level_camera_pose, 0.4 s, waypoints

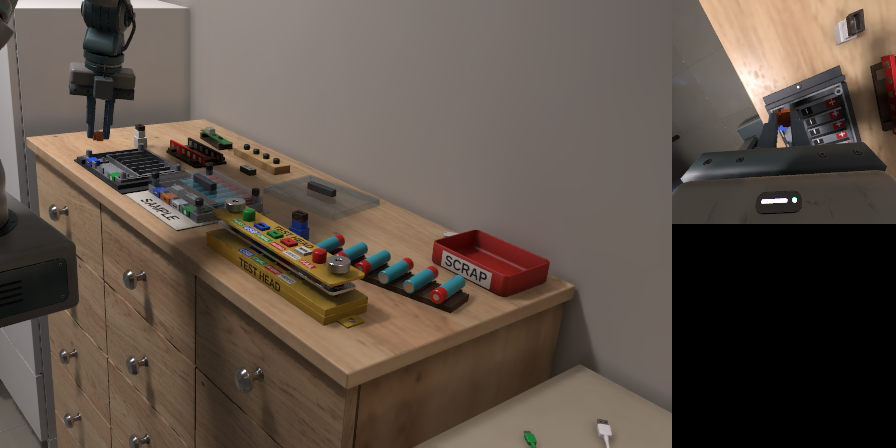R -418 373 1355, -13 99 6, 93 10 35, 17. Base. Camera 1336, 3 36 93, 100 -7 0
R396593589487599506593510535017 B500500500

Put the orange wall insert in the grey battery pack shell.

R401596576478597508578512561000
